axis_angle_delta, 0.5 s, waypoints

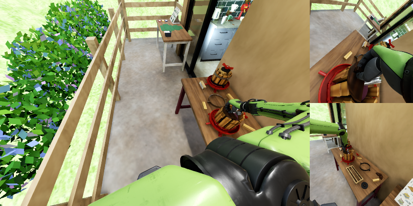R 295 -704 237, -2 -16 -99, 96 -29 3, 11, tips 15 33 124, 24 60 125, 6 60 125, -10 42 56. Base. Head -23 53. Camera 119 -30 882, 56 -24 -80, -39 -92 0

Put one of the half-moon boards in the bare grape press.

position: -0.8 -1.7 0.1; rotation: -0.85 -0.50 -0.16 3.1; gripper: 0.0; thumb: 0.1 1.2 -0.3; index: -0.1 -0.6 -0.2; middle: 0.0 -0.6 -0.2; ring: 0.0 0.0 0.0
base: 0.0 0.0 0.0
head: 0.1 0.0
